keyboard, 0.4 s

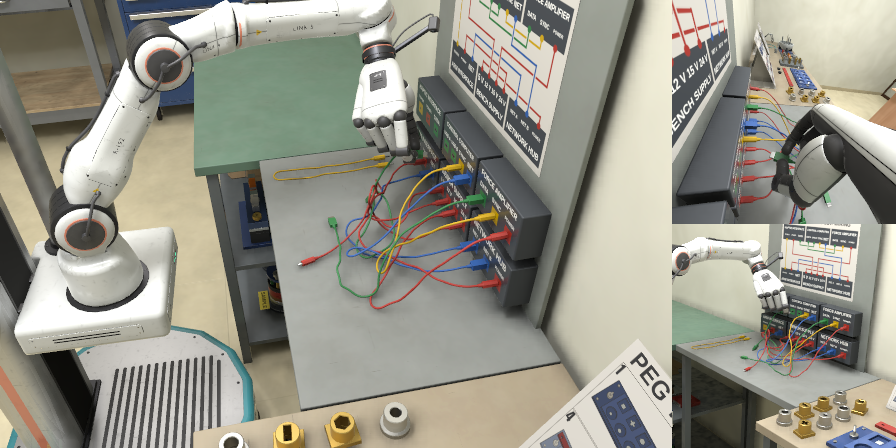R 138 601 969, 36 93 -10, -25 -1 -97, 1, tips 25 51 155, 25 82 157, 9 64 89, -15 61 79, -31 59 72. Base. Camera 775, -2 62 78, 100 3 0

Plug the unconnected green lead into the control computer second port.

> d6 f3 s5 k2 q13 l1 x1
